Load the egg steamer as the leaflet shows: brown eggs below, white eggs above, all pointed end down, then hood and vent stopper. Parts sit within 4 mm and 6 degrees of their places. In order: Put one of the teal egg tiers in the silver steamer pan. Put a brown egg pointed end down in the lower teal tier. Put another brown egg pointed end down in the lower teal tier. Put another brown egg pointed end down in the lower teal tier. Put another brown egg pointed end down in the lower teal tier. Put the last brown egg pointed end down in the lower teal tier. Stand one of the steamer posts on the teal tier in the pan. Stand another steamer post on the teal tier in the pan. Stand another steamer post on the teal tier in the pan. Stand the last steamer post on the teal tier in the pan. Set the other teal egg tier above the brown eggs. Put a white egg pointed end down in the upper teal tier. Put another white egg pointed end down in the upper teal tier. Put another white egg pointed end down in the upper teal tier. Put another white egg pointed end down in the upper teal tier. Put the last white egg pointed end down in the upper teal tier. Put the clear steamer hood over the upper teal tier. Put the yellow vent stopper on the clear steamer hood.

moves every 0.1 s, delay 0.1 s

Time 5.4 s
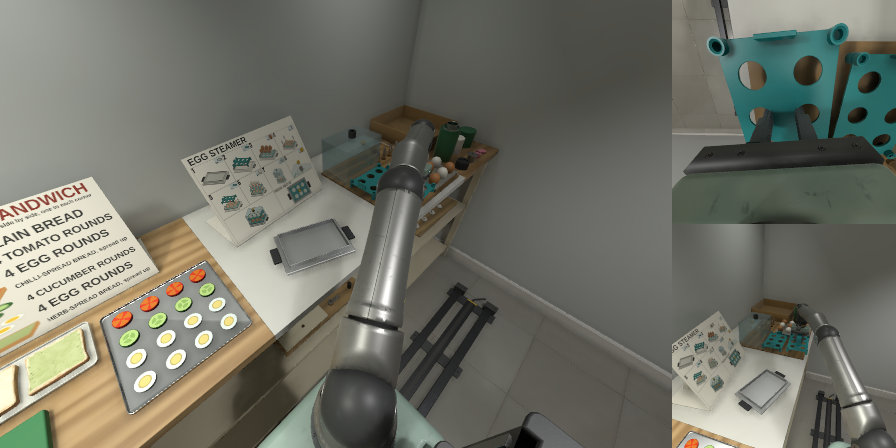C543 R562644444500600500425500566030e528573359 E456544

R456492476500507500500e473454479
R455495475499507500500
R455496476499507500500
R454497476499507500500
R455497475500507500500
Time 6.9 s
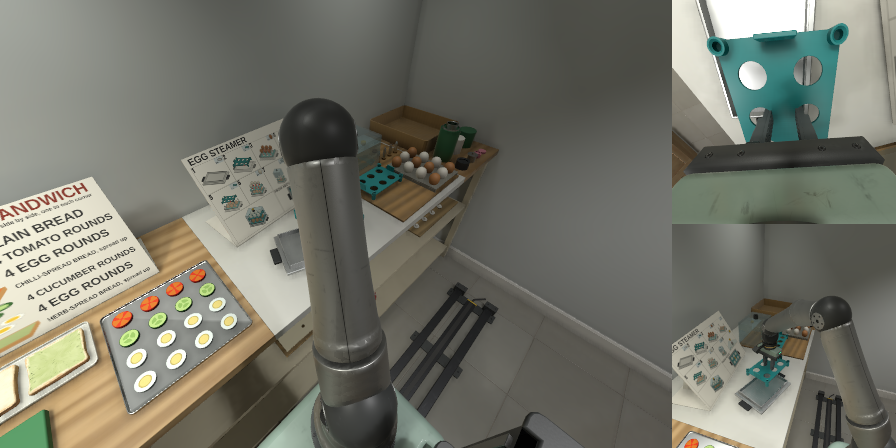C543 R487642404500600500457500590030e490536326 E456544

R480510490
R491507495
hold
R500500500
hold
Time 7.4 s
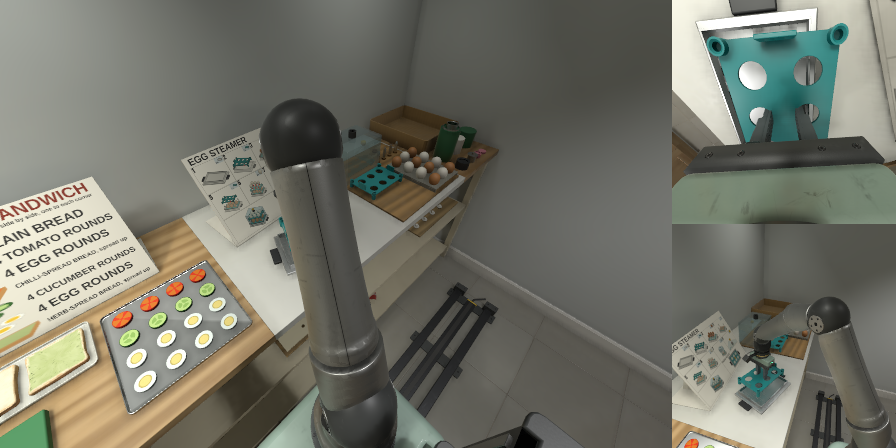C543 R480645400500600500459501591030e488537325 E456544

hold
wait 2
R500502493503500500500
R500505486506500499500
R499505484507500499500
R499506487506500499500
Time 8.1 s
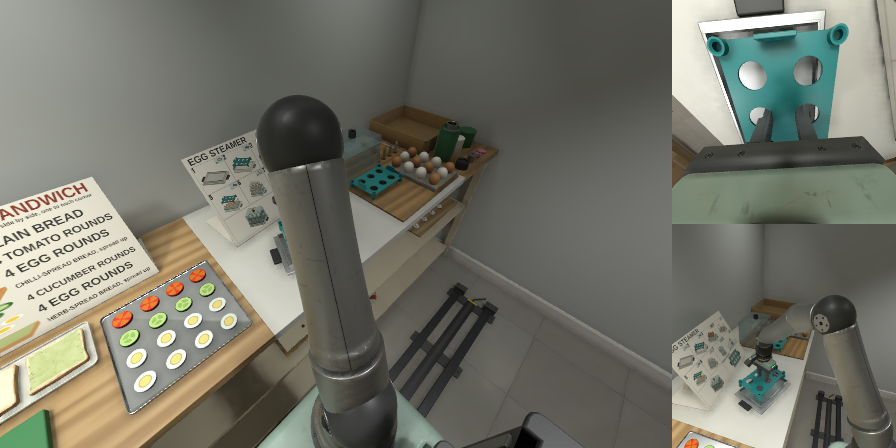C543 R480647396501600507459494591030e488534320 E456544

R498504491
R497501494
R498502497498499502500
R500504498497499505500
R502503498
